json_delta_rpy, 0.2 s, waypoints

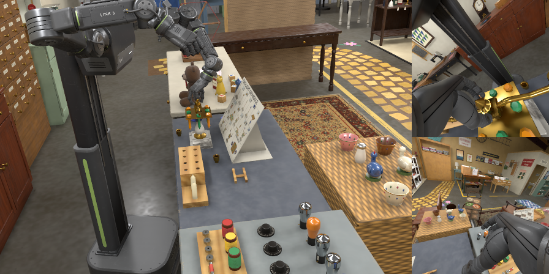R 502 -360 623, 21 44 -87, 90 -44 0, 53, tips 12 -5 104, 12 84 105, 5 37 62, -8 34 55, -18 33 50. L 369 207 224, 0 1 -100, 82 57 1, 33, tips 12 -17 105, 20 -62 106, 6 -62 106, -9 -33 54, -18 -33 48. Base. Camera 762 -1557 961, -18 87 -46, 98 17 -7

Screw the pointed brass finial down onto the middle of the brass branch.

{"right": {"position": {"x": -0.3, "y": 0.4, "z": 0.2}, "rotation": {"roll": 0.0, "pitch": 0.1, "yaw": 0.0}, "thumb": {"thumb_x": -0.3, "thumb_y": -0.5, "thumb_z": 0.0}, "index": {"index_x": -0.6, "index_y": -0.9, "index_z": 0.0}, "middle": {"middle_x": 0.0, "middle_y": 0.1, "middle_z": -0.8}, "little": {"little_x": -0.3, "little_y": 0.5, "little_z": -0.5}}, "left": {"position": {"x": 0.1, "y": 1.5, "z": 0.5}, "rotation": {"roll": -0.4, "pitch": 0.0, "yaw": 36.5}, "grip": 0.41, "thumb": {"thumb_x": 0.1, "thumb_y": 0.1, "thumb_z": 0.0}, "index": {"index_x": 0.0, "index_y": 0.1, "index_z": 0.0}, "middle": {"middle_x": 0.0, "middle_y": -0.1, "middle_z": 0.0}, "ring": {"ring_x": 0.0, "ring_y": 0.1, "ring_z": 0.8}, "little": {"little_x": 0.3, "little_y": 0.0, "little_z": 0.3}}}
